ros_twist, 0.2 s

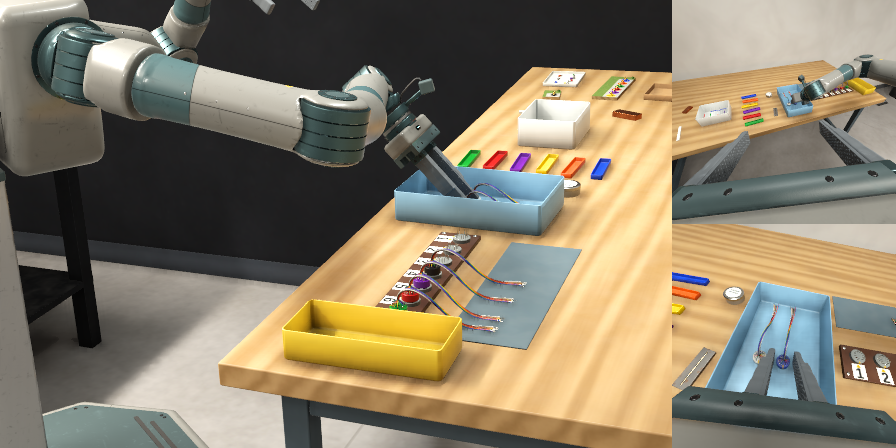R 644 -470 824, 42 -53 -73, -78 -62 0, 33. L 564 -4 1121, 27 -80 -54, -92 -38 11, 128. Camera -455 -1968 1492, 45 82 -35, 86 -50 -5

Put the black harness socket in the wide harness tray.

right_twist: {linear: {x: 0.000, y: 0.000, z: 0.000}, angular: {x: 0.00, y: 0.00, z: 0.00}}
right_gripper: {position: 0.039}
left_twist: {linear: {x: 0.000, y: 0.000, z: 0.000}, angular: {x: 0.00, y: 0.00, z: 0.00}}
left_gripper: {position: 0.128}
